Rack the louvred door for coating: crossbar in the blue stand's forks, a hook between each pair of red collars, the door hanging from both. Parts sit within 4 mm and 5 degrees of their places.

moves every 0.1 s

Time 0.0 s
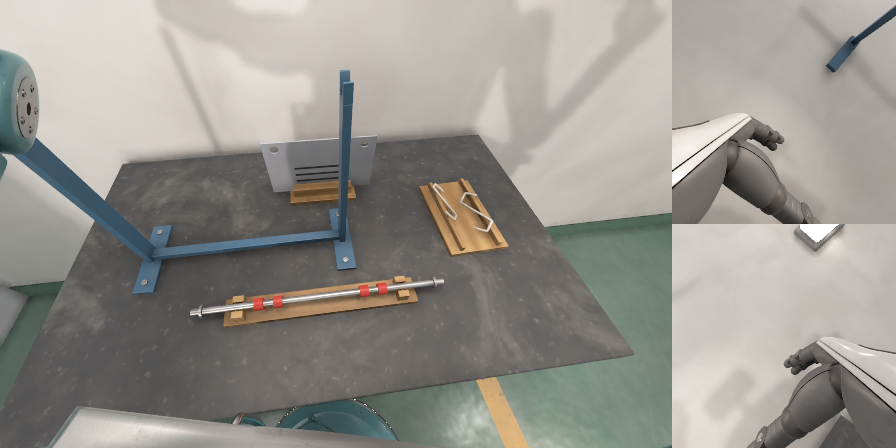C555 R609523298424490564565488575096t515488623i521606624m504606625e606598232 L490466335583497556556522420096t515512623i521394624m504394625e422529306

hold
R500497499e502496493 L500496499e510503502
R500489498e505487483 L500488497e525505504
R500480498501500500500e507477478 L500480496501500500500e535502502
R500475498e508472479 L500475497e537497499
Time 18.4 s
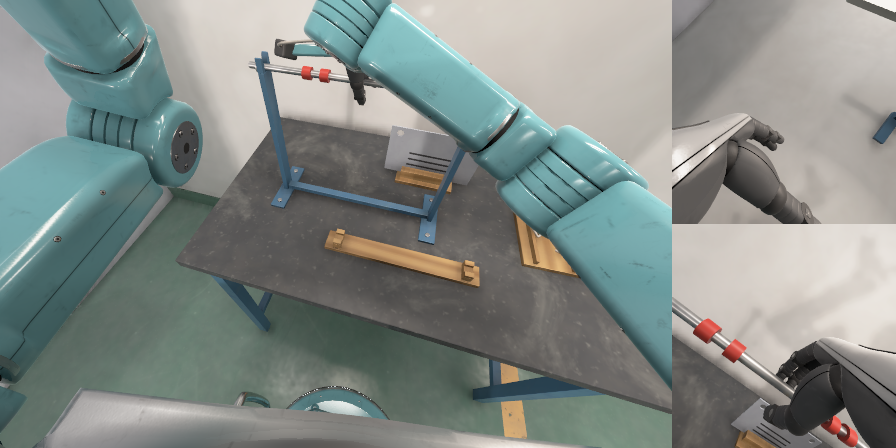C555 R517561370509595530536469588029t515525624i524569625m505569625e563550300 L491466343583498556555522419096t515512623i521394624m504394625e452544311

Rm501501500
Rt500499500i500501500
R500499500
R500497499
R499491497
R498485495
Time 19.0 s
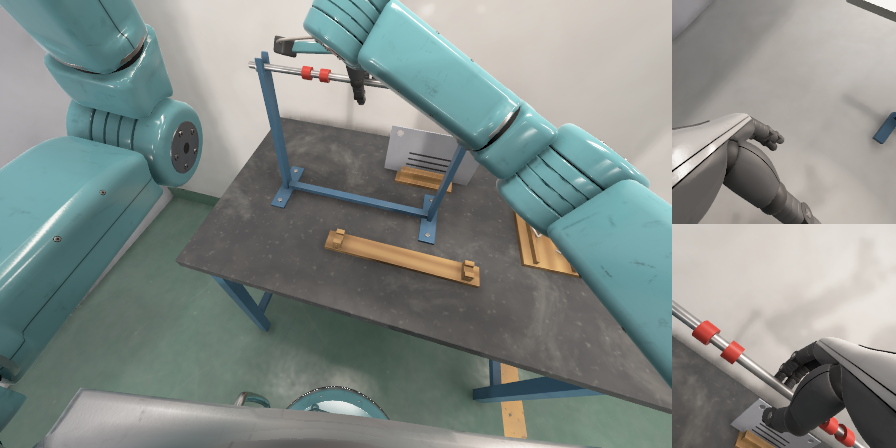C555 R517560369509595530536469588032t515524624i524570625m506570625e563549300 L491466343583498556555522419096t515512623i521394624m504394625e452544311

R497478493
R498475492e498481503
R498482495e500484502
Re500493501
R500500500
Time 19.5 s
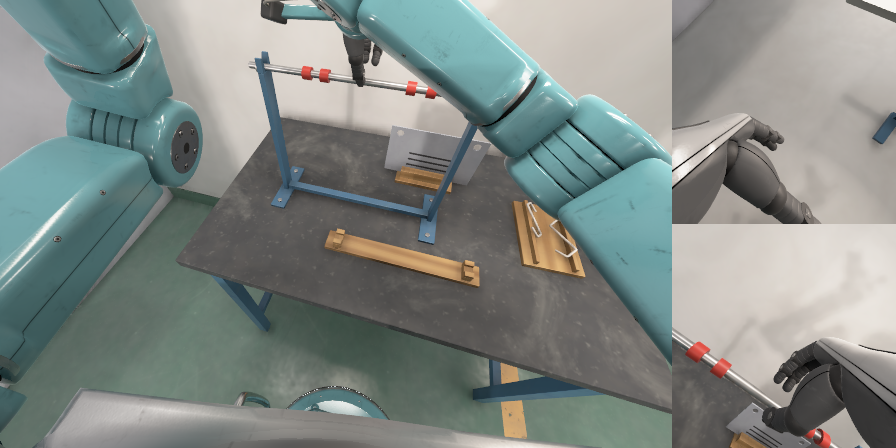C555 R516551366509595530536469588032t515523624i524570625m506570625e563543301 L491466342583498556555522420096t515512623i521394624m504394625e452544311

hold
hold
Rt500496501i499505501m500496498
Rt500485502i497517502m499483487
Rt500473501i495525501m499474468
Rt501470498i494526498m500480461
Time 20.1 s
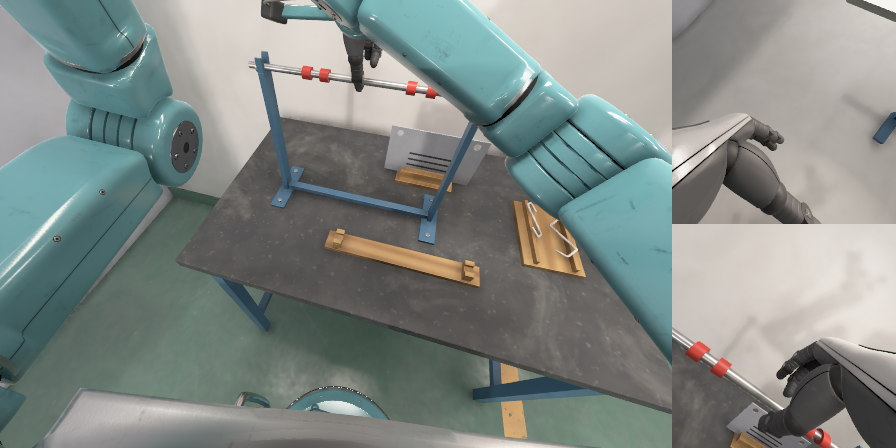C555 R516551366509595530536469588044t515510626i522586627m505554612e563543301 L491466342583498556555522419096t515512623i521394624m504394625e452544311

Rt500477496i494520496m501490468
Rt500488497m501498479
hold
hold
Rm500500498
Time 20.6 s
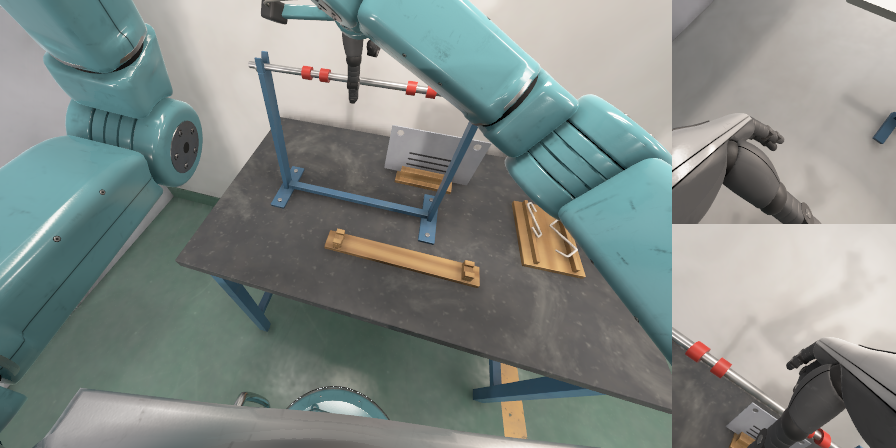C555 R516551366509595530536469588072t515488623i516605624m506544575e563543301 L491466342583498556555522419096t515512623i521394624m504394625e452544311

hold
Rt500503501i499498501
R502496500500501500500t500511502i499487502
R506490500t500515501i499482498
R517489504500502502500t500513499
R530493511501503503500t500509495i500490490
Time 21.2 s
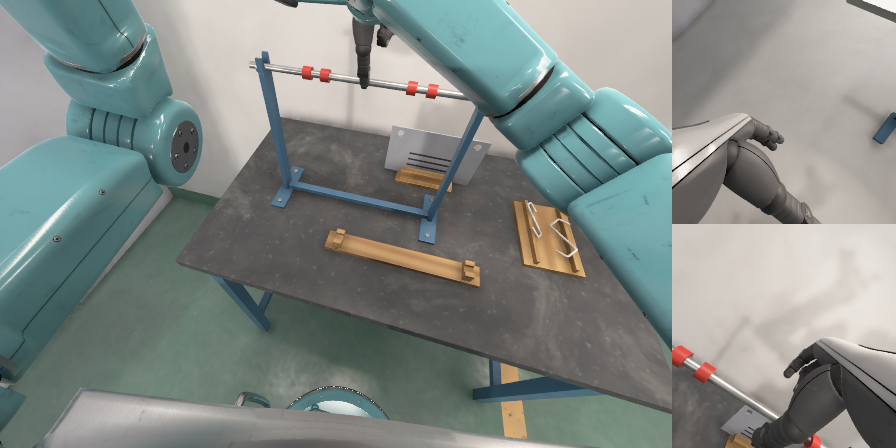C555 R521547368508595530539469587047t515503624i515587622m506544575e565542301 L491466342583498556555522420096t515512623i521394624m504394625e453544311

R543496518501503504500t500509490i501490485
R552496523501504505500t501511484i502489487
R558498524501505505500t501510486i502490492e534500495
R560500523501506505500t501511491i501490498e533500493
R561505518501507504500t501511496i501490499e532503492
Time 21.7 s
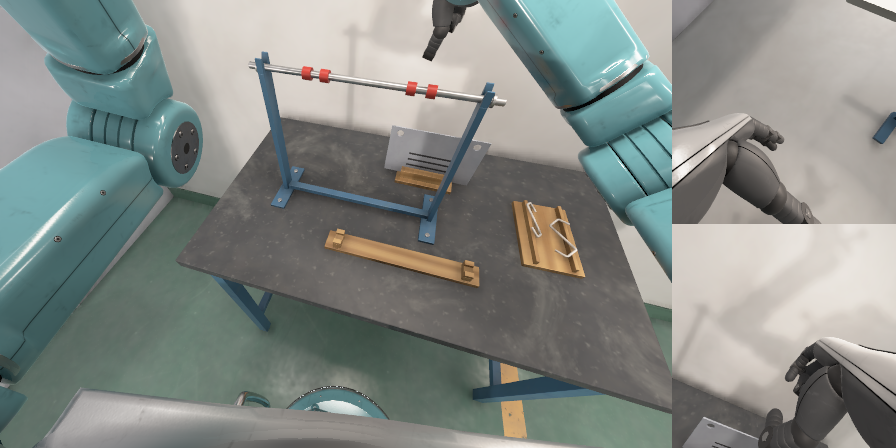C555 R550546380502595531549472582024t516518607i517571608m506544575e581543299 L491466343583498556555522419096t515512623i521394624m504394625e452544311

R561511513500508503500t501510499i500495500
R560517507499509502500i500499500
R558521502498510501500t499499500i500497499m500500499
R556525497497511500500t499495500i500497500m500500499
R554528494496511499500t500501500m500499500
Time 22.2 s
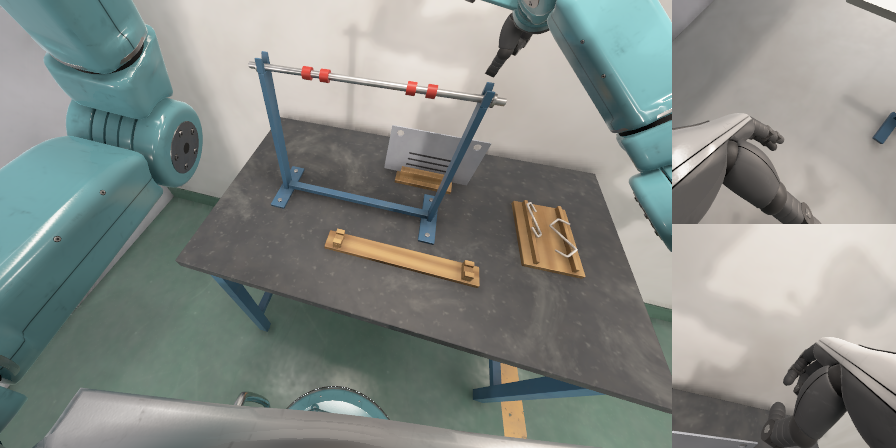C555 R581557381505596527564476573017t516523607i517565608m506544574e595548293 L491466342583498556555522419096t515512623i521394624m504394625e452544311

R552531491496511498500m500500501
R550533488496511498500e522511485
R547535485495511498500t501503500
R545536483495512497500t501504498i501495498m500500498
R542538480495512496500t500502500i500500499m500500499
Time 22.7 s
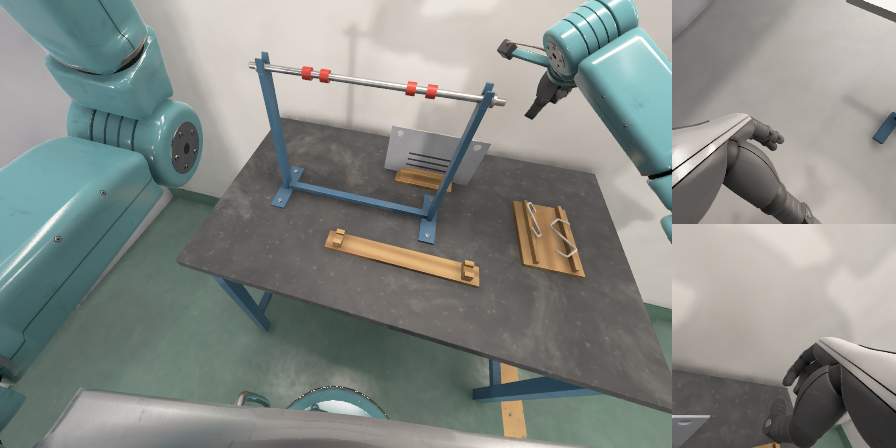C555 R605574375513598518576479562011t517528606i518564608m506543574e606555286 L491466343583498556555522419096t515512623i521394624m504394625e452544311

R539539478495512496500t500502499i500497499
R536540475495512495500t500500501i500502501m500500501
R533541473496512494500
R529542471496513494500e511514484
R526542469495513493500
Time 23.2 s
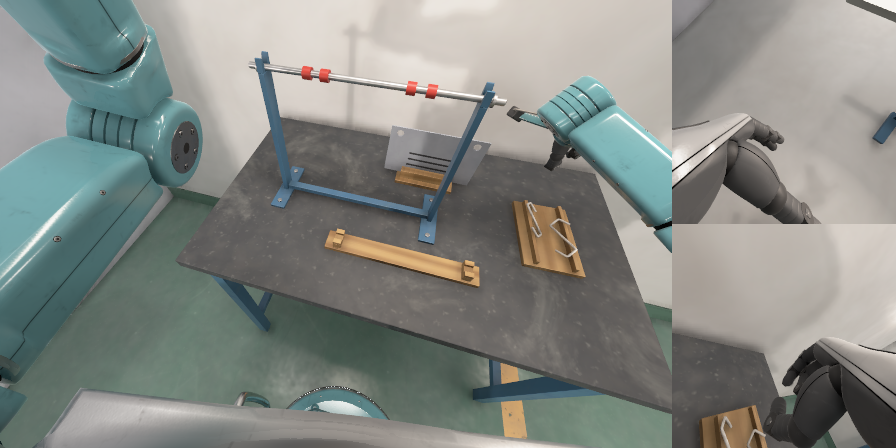C555 R626598358526596504587475543009t518529607i518564608m506543574e613563276 L491466342583498556555522419096t515512623i521394624m504394625e452544311

R523542468495512492500
R520543466496512492500
R516543466496511492500
R514540467496511493500
R511533472497509494500
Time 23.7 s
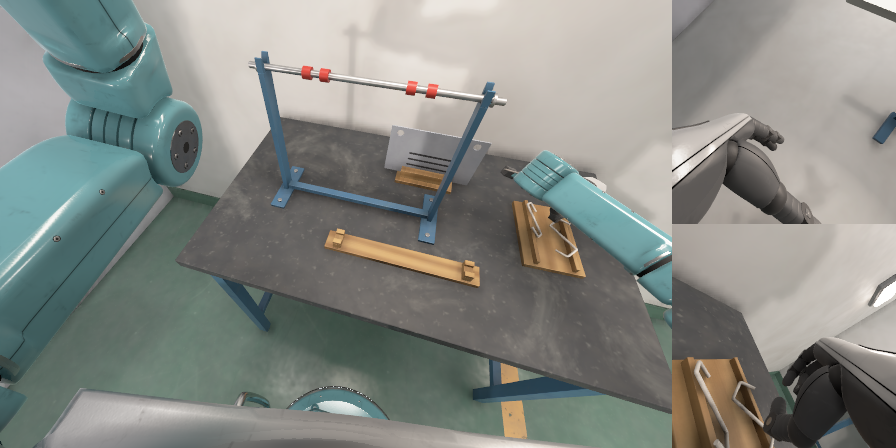C555 R636620340539592490590465526009t518529607i518564608m506543574e614573269 L491466342583498556555522419096t515512623i521394624m504394625e452544311

R507524479497506495500
R503513488498504497500
R501505496
hold
hold
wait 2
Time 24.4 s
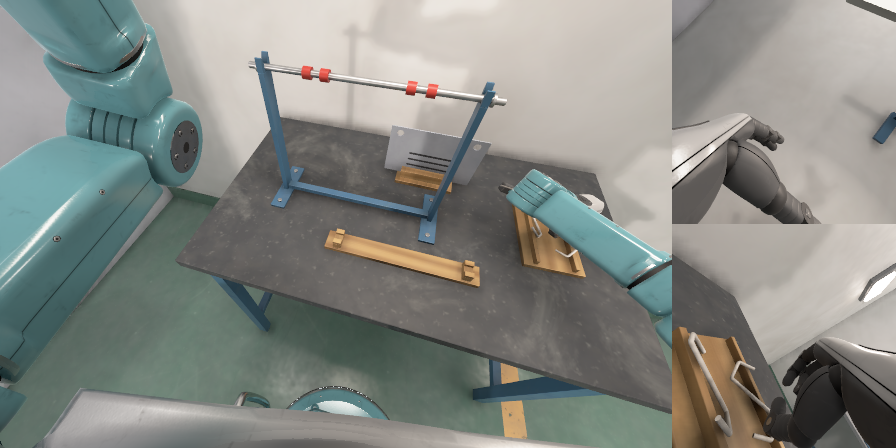C555 R638625336542590486590462523009t518529607i518564608m506543574e613576267 L491466342583498556555522420096t515512623i521394624m504394625e452544311

R503509500t500501500
R507518499500501499500t500504499i500497499m500500499
R509521498t500502500i500498500m500500501
R509520498t500504498i500496498m500500499e496502501
R507516498t500500501i500499500m500500501
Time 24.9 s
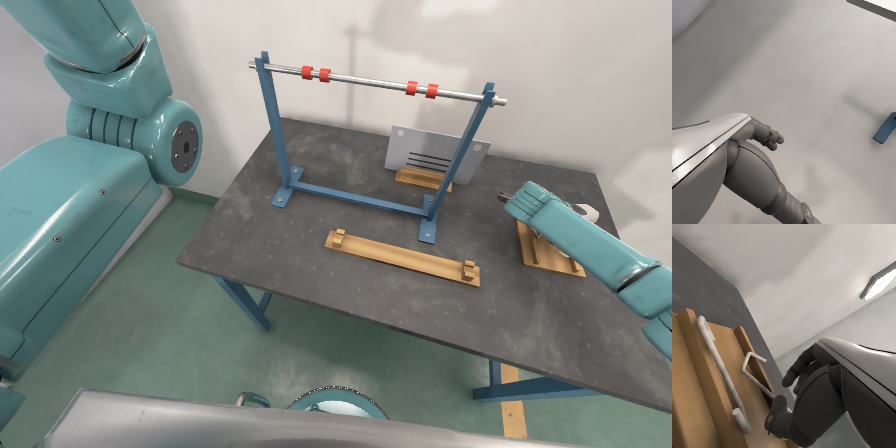C555 R641633335542589486589461522006t518532606i518562607m506543574e611578267 L491466343583498556555522419096t515512623i521394624m504394625e452544311

R505511499t500502499i500497499m500500499
R503507499t500499501i500501501m500500501
hold
hold
hold
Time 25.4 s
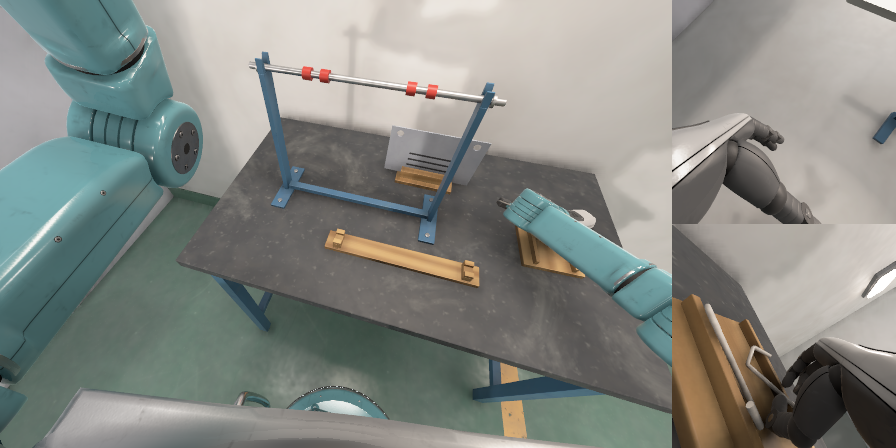C555 R643636335542589486589461522005t518532606i518562607m506543574e611579267 L491466343583498556555522420096t515512623i521394624m504394625e452544311

Rt500503500i500498501
Rt500505500i500496501
hold
R500501500i500495500
Ri501494500
hold
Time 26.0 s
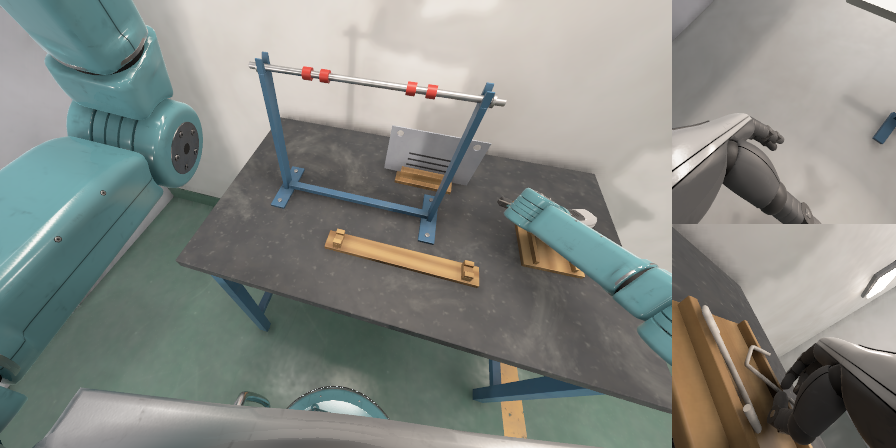C555 R643636335543589486589461522000t518537607i518559608m506543574e611579267 L491466343583498556555522420096t515512623i521394624m504394625e452544311

Rt500501500i501494500
Rt500502500i501494499
Rt500502500i501494499
Rt500504500
Rt500504500
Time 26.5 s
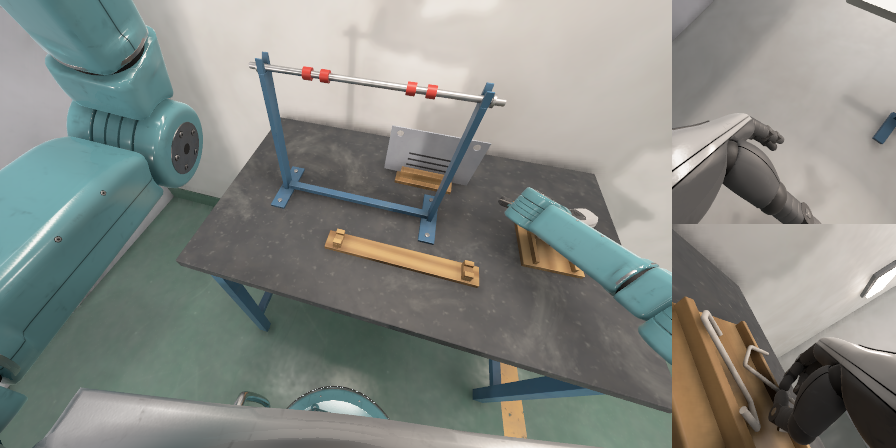C555 R643635335543589486589460522000t518539607i519555609m506543574e611578267 L491466343583498556555522420096t515512623i521394624m504394625e452544311

Rt500500499i500498499
Rt500501498i500496497m500500498
Rt501502497i501495497m500500497
Rm500500497
Ri501495498m500500497
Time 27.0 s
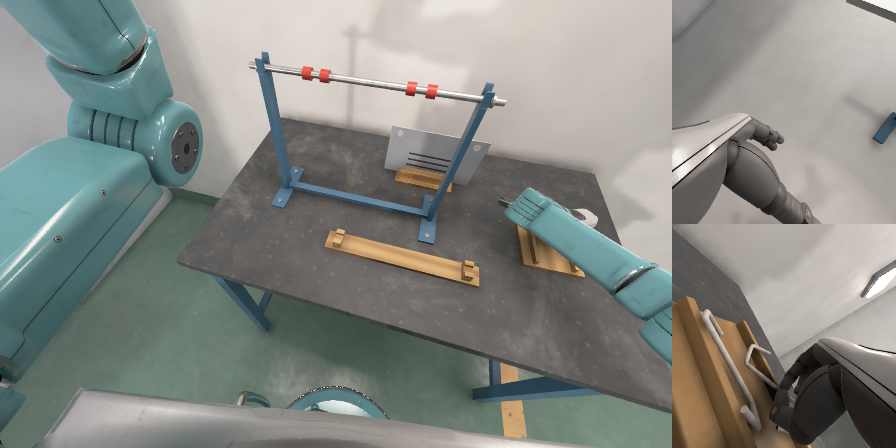C555 R643635335543589486589461522000t518540606i519555608m506543572e611578267 L491466343583498556555522420096t515512623i521394624m504394625e452544311

Rt500503499i500494498m500500497
Rt500504498m500500497
Rm500500497
R499502500i501494497m500500497
R499496500m500500497
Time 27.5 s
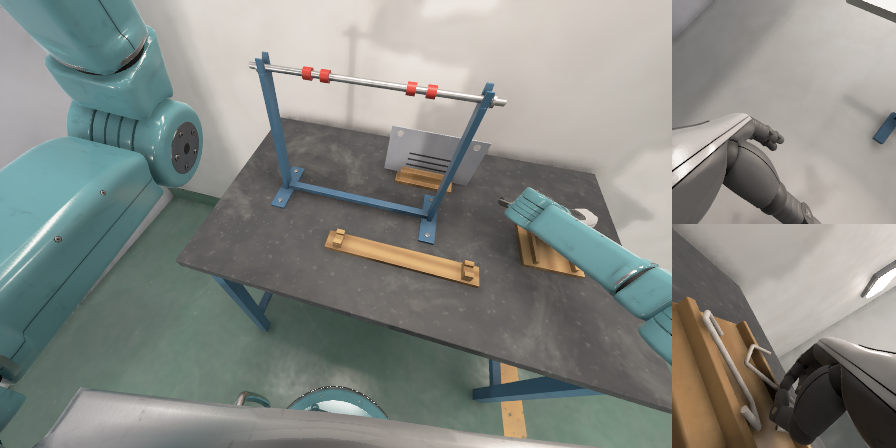C555 R643635335543589486589461522000t518540606i519555608m506543568e611578267 L491466343583498556555522420096t515512623i521394624m504394625e452544311

R498488500
R498480500500500501500t500503499i501495498m500500497
R494477499500499503500t500502499i501497498m500501498
R484477498500496508500t500501500i501498499m500501500
R474477497500493514500t500502499m500501502
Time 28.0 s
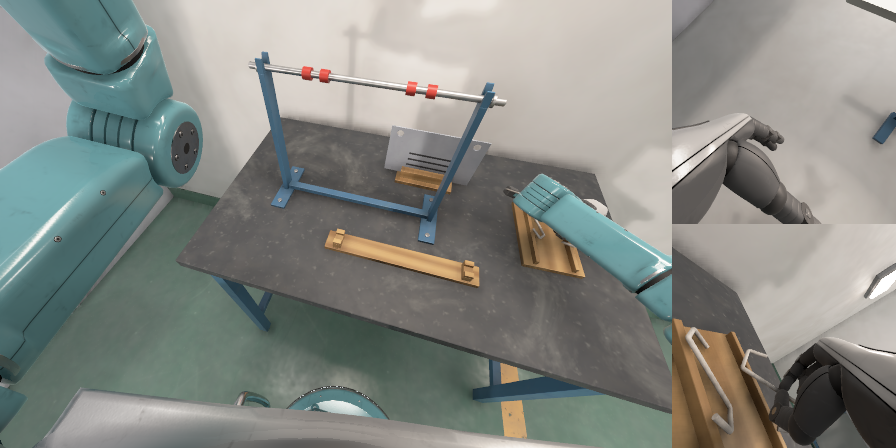C555 R639626334538592487591466524000t518539606i519554608m507544564e616575264 L491466343583498556555522419096t515512623i521394624m504394625e452544311

R467476496500492518500i500497498m500500502
R463475496500491520500t500503498e515489490
R461476496500490521500t500504498i500496498m500500499e513489491
R460477496500490521500m500501498
R460478496500490522500i501495497
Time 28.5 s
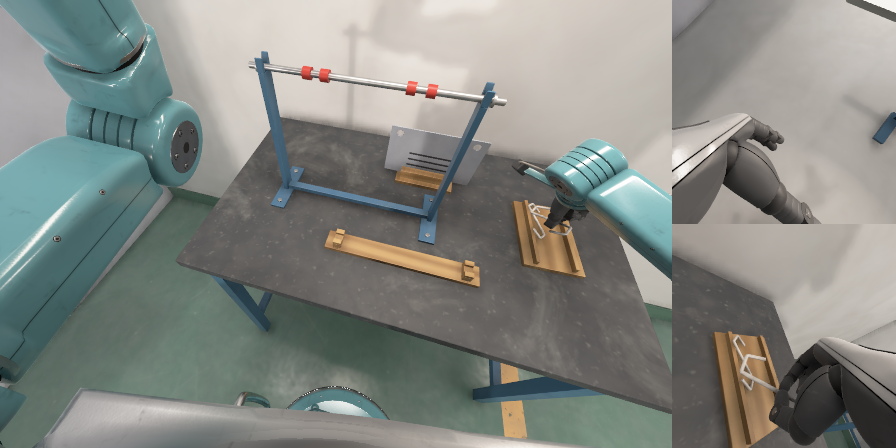C555 R618613332505600492591499540000t518539606i519554608m507545565e623570259 L491466342583498556555522419096t515512623i521394624m504394625e452544311

R461480496501489522500t501505497m500500498
R461481497502489522500
R459482498503489521500m500500499
R459483499505488521500
R459485500507488521500e503501493
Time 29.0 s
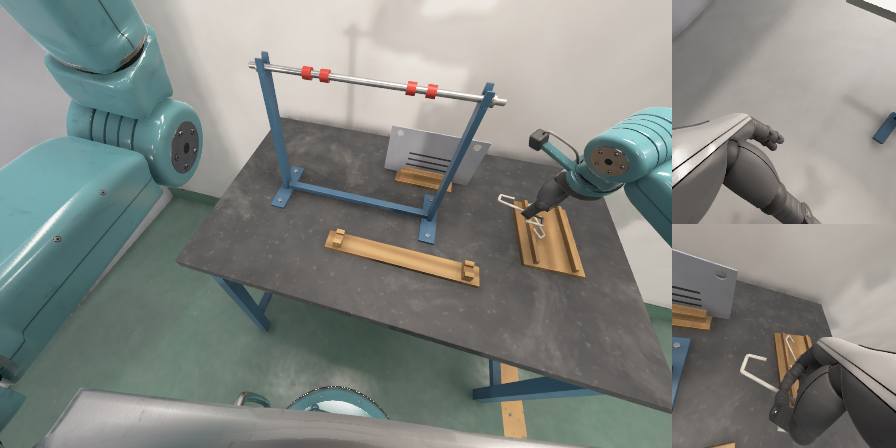C555 R595603331468595493575529559000t518539606i519554608m507545563e624570256 L491466343583498556555522419096t515512623i521394624m504394625e452544311

R460486501508488521500
R460488502509488520500
R460490502511487520500
R461492503513488520500
R462493504514488520500
